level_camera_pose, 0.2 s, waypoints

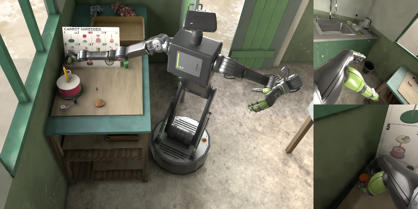R -649 1509 1641, -63 74 -24, -36 0 93, 13, tips 15 27 124, 15 66 125, 6 44 67, -10 40 59, -21 40 53. L 531 1118 998, -81 50 30, 34 -1 94, 96, tips 15 12 123, 21 -106 124, 4 -106 125, -13 -107 122, -28 -104 102. Base. Camera 1575, 2 77 64, 100 -3 0
R338877660437574476464500593013t500500500i500500500m500500500r500500500l500500500 L633780500419550530534499594096t500500500i500500500m500500500r500500500l500500500 B500500500

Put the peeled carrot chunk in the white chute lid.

R338871660437573475464500593000t501510497i501490498m500500499r500501499l500500499 L633780500418550529534500594096 B500499500
